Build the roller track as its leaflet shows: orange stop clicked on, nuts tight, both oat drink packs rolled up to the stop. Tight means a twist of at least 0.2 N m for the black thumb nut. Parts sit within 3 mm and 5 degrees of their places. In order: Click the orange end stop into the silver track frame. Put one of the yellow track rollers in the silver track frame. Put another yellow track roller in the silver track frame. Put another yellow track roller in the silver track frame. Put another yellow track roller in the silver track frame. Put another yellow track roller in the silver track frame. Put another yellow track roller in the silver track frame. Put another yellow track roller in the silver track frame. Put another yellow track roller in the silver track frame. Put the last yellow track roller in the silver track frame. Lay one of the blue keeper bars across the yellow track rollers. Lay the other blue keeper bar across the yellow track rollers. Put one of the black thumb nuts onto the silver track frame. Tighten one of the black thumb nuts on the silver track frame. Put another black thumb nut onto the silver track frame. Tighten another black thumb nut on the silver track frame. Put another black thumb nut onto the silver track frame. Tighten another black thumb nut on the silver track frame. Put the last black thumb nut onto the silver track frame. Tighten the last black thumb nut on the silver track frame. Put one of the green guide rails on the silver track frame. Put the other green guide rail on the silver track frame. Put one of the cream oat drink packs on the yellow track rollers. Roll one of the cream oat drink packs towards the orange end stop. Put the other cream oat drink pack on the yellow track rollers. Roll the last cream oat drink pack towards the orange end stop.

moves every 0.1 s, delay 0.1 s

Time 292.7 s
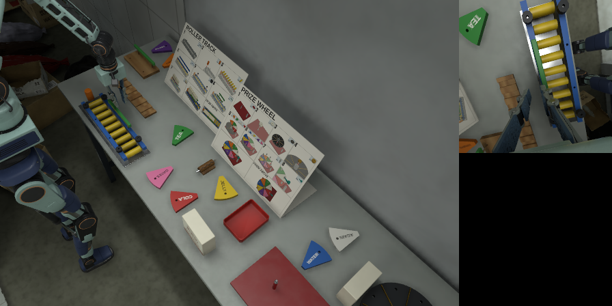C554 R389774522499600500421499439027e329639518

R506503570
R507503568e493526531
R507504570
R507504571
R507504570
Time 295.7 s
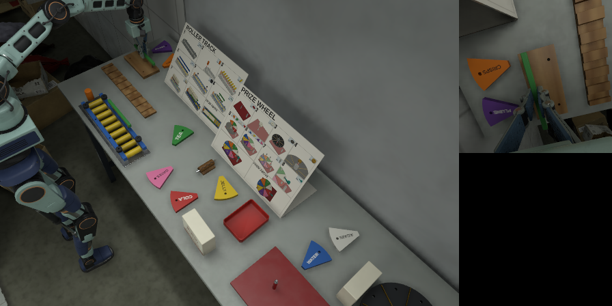C554 R398790610500600500421500438011e340695548

hold
R500488499
R500475496
R497469484e483466499
R493471469
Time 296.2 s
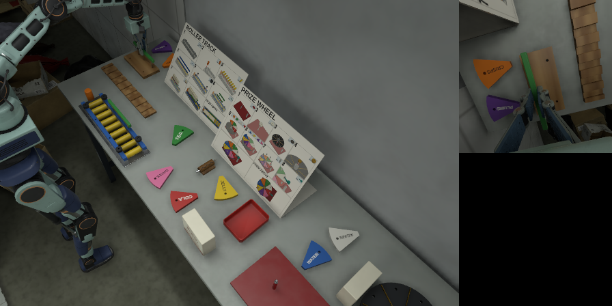C554 R398782608500600500421500438011e337687548

R489476454
R486481444
R485486438
R485489437
R485490438
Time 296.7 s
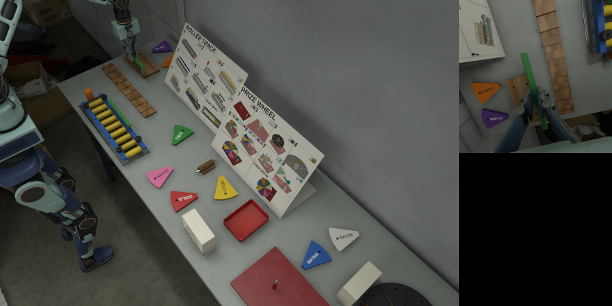C554 R391772578501600501421501439011e324658539

R485490439
R485491438
R486491438499501501500
R486490439e492473471
R486490438
